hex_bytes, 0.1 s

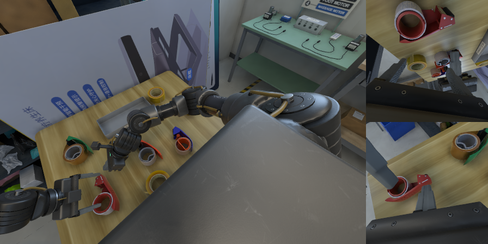R -329 627 203, -63 74 -24, -36 -1 93, 0. L -319 585 105, 44 82 36, -18 -32 93, 95. Base. Camera 758, 0 82 57, 100 0 0

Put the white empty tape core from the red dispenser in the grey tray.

800800800800800800FF58797D382E83889269F22E800800800
